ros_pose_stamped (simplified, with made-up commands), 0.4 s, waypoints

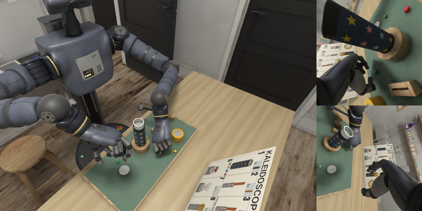R 581 -238 222, 34 -21 -92, 52 85 0, 54, tips 15 12 125, 24 81 125, 7 81 125, -10 40 66, -21 40 59. L 605 -7 32, 40 15 -90, -36 93 0, 15, tips 17 -26 106, 17 -68 108, 6 -44 74, -10 -40 66, -22 -39 60. Camera 869 -360 730, -47 54 -70, 75 66 1
right_pose: {position: {x: 0.5812, y: -0.2378, z: 0.2218}, orientation: {x: 0.264, y: 0.943, z: -0.057, w: 0.196}}
right_gripper: {position: 0.0541}
right_thumb: {thumb_x: 0.0150, thumb_y: 0.0119, thumb_z: 0.1245}
right_index: {index_x: 0.0241, index_y: 0.0808, index_z: 0.1251}
right_middle: {middle_x: 0.0068, middle_y: 0.0811, middle_z: 0.1255}
right_ring: {ring_x: -0.0095, ring_y: 0.0400, ring_z: 0.0662}
right_little: {little_x: -0.0211, little_y: 0.0396, little_z: 0.0592}
left_pose: {position: {x: 0.6052, y: -0.0070, z: 0.0323}, orientation: {x: -0.177, y: 0.960, z: 0.040, w: 0.215}}
left_gripper: {position: 0.0148}
left_thumb: {thumb_x: 0.0168, thumb_y: -0.0259, thumb_z: 0.1061}
left_index: {index_x: 0.0175, index_y: -0.0678, index_z: 0.1080}
left_middle: {middle_x: 0.0062, middle_y: -0.0436, middle_z: 0.0741}
left_ring: {ring_x: -0.0098, ring_y: -0.0402, ring_z: 0.0663}
left_little: {little_x: -0.0215, little_y: -0.0390, little_z: 0.0601}

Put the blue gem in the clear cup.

right_pose: {position: {x: 0.5811, y: -0.2376, z: 0.2220}, orientation: {x: 0.265, y: 0.943, z: -0.057, w: 0.196}}
right_gripper: {position: 0.0546}
right_thumb: {thumb_x: 0.0150, thumb_y: 0.0120, thumb_z: 0.1245}
right_index: {index_x: 0.0240, index_y: 0.0809, index_z: 0.1251}
right_middle: {middle_x: 0.0069, middle_y: 0.0814, middle_z: 0.1254}
right_ring: {ring_x: -0.0095, ring_y: 0.0399, ring_z: 0.0663}
right_little: {little_x: -0.0209, little_y: 0.0396, little_z: 0.0593}
left_pose: {position: {x: 0.6040, y: -0.0088, z: 0.0089}, orientation: {x: -0.177, y: 0.959, z: 0.039, w: 0.217}}
left_gripper: {position: 0.0144}
left_thumb: {thumb_x: 0.0169, thumb_y: -0.0257, thumb_z: 0.1056}
left_index: {index_x: 0.0166, index_y: -0.0671, index_z: 0.1072}
left_middle: {middle_x: 0.0065, middle_y: -0.0436, middle_z: 0.0736}
left_ring: {ring_x: -0.0099, ring_y: -0.0404, ring_z: 0.0657}
left_little: {little_x: -0.0213, little_y: -0.0389, little_z: 0.0594}
